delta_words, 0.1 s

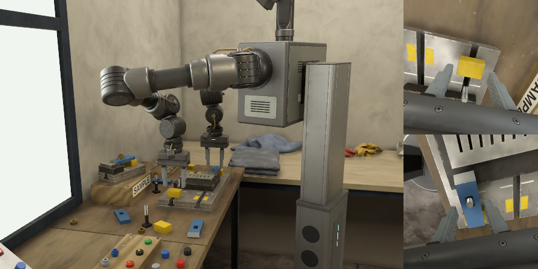R 49 439 1501, 0 100 1, -97 -1 24, 46. L -106 455 1298, 0 100 1, -97 -1 25, 59. Base. Camera 542, 0 21 98, 100 1 0

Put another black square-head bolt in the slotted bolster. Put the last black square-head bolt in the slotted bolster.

R up 14 tipaway 0 L up 5 tipaway 0 B500500500
